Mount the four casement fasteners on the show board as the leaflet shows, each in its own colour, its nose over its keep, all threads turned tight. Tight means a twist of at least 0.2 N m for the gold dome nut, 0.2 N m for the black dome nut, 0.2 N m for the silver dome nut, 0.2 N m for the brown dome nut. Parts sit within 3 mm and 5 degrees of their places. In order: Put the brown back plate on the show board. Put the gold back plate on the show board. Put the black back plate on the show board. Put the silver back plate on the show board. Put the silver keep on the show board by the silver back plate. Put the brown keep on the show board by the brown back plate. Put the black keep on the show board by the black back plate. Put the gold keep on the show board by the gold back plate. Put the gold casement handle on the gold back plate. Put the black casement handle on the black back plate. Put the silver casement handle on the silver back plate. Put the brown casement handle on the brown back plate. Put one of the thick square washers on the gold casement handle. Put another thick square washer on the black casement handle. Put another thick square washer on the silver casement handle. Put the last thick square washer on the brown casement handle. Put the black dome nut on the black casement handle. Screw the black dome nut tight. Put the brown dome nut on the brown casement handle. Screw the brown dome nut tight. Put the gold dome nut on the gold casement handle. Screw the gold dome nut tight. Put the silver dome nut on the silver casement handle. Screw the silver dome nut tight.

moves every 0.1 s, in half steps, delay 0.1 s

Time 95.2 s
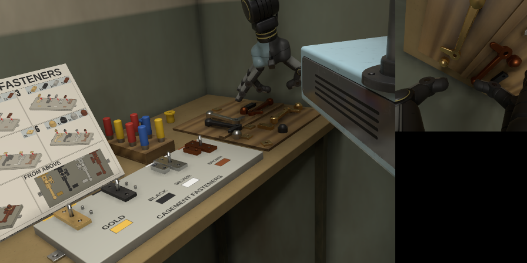C521 R559582538516596523402513514047t500464658i530625657m500534661r470624657e546426450

R452512523481436513500
R452512531481434511500e593522556
R454514537479430509500e581540559
R455516541478432507500e567554558
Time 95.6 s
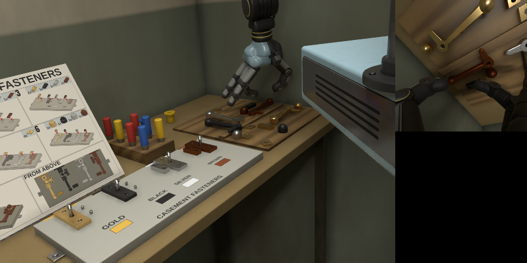C521 R548584543501599514406506467047t500464658i530625657m500534661r470624657e563429461

R461516540478438505500e547562553
R470514534482450503500e529560544
R476510525488462501500e516548531
R485506515492476500500e509534521
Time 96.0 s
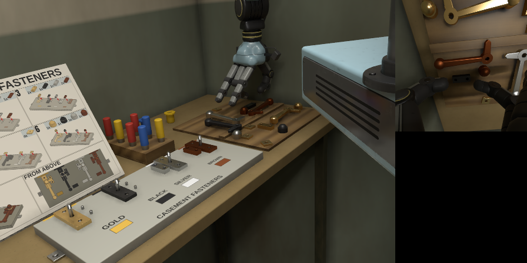C521 R541587550496600499427497432047t500464658i530625657m500534661r470624657e570441470

R492504507496486500500
R498502504
hold
hold
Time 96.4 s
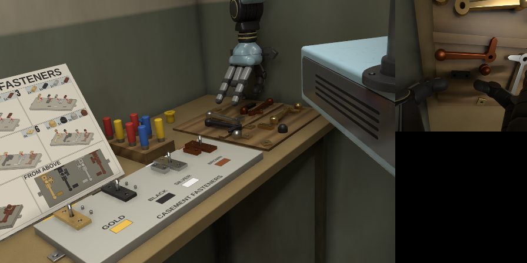C521 R539588552497600496434495425047t500464658i530625657m500534661r470624657e570443471

hold
R498512498
R498524498
R498534498
R500532500
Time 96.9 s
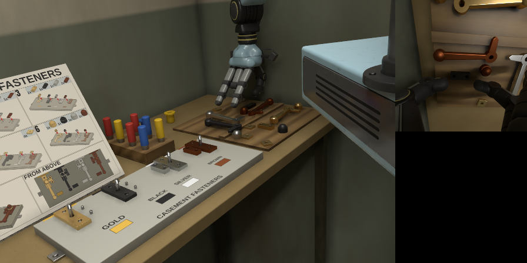C521 R539591551497600496433495426047t500464658i530625657m500534661r470624657e570446472

R500524500
R500514500
hold
hold
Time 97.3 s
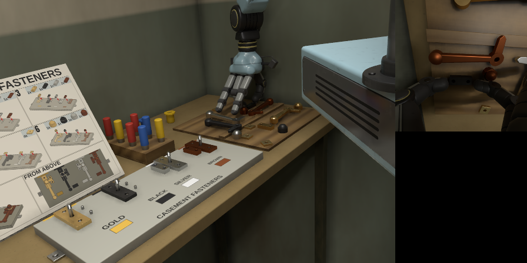C521 R539596551497600496433495426047t500464658i530625657m500534661r470624657e569448473

hold
Rt500502500m500497500
Rt500504500m500496500
hold
Rt500503500m500495500
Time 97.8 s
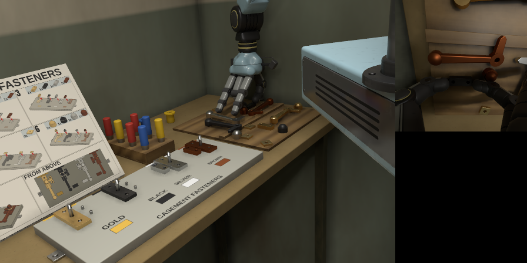C521 R539596551497600496433495426041t500466658i530625657m500531661r470624657e569448473

Rt500506500m500494500
Rt500502500m500499500
R500502500t500503499i500498501m500495498r500499501
Ri500495505m500494497r500497503
R500502500t500503498i500493506r500495504
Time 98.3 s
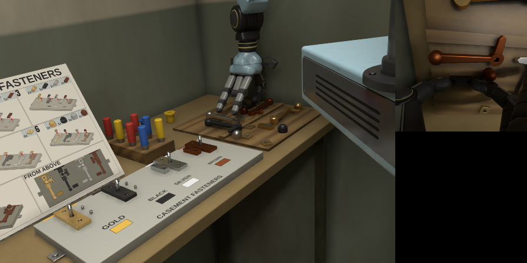C521 R539595551497600496433495426037t500468658i530623658m500529661r470624658e569448473

R500500500i500493505r500495504
R500496500i500495504r500496503
R500494500i500496503r500495504
R500488500t500504499i500496503m500493498r500494504
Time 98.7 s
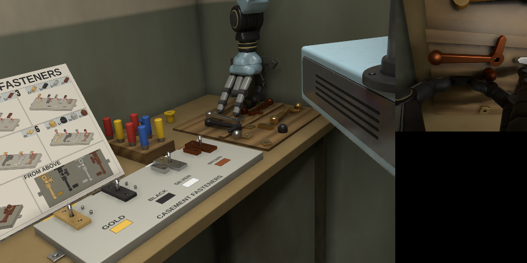C521 R539595551497600496433495426037t500468658i530616664m500529660r470618662e569448473

R502482500i500495503m500493497r500494504
R502476500t500505498i500495503m500492497r500495504
R500474500t500506498i500494503m500491497r500494504
R500478500i500494504m500490496
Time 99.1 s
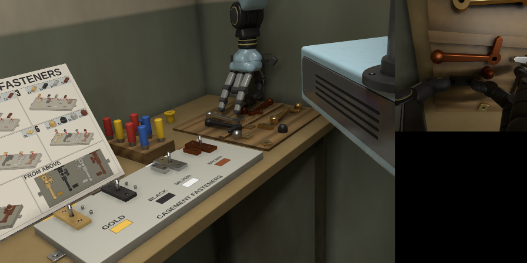C521 R539592551497600496433495426037t500468658i530610668m500529660r470612667e570445472

R500486500t500507497i500494504m500489496
R500492500t500508497i500495503m500488495r500495502
R500496500i500494503r500494503
Rt500509496i500494503m500487494r500493504
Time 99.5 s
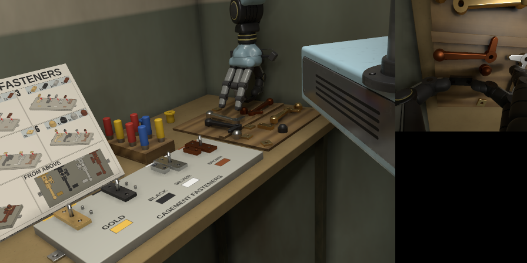C521 R539589551497600496433495426037t500468658i530603672m500529661r470604671e570444472

Ri500495503r500493503
hold
R498488496500498500500i500497501r500496502
R495466490500490500500
